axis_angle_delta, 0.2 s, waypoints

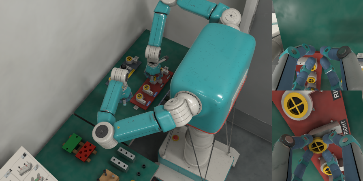R 333 -45 847, 0 0 -100, -31 95 0, 27, tips 0 -20 123, 21 0 123, 0 21 123, -20 0 123. L 369 202 925, 0 0 -100, 73 68 0, 16, tips 0 15 123, 15 0 123, 0 -14 123, -15 0 123. Base. Camera -232 948 2415, 32 -46 -83, -86 -50 -6

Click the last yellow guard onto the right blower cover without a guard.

right position: 0.1 0.0 -0.1; rotation: 0.44 -0.89 -0.13 0.1; gripper: 2.5; thumb: 0.0 0.0 -0.1; index: 0.0 0.0 0.0; middle: 0.0 -0.1 0.0; ring: 0.2 0.0 -0.1
left position: 0.0 0.0 0.0; gripper: 1.6; thumb: 0.0 0.1 0.0; index: 0.1 0.0 0.0; middle: 0.0 0.0 0.0; ring: 0.0 0.0 0.0
base: 0.0 0.0 0.0
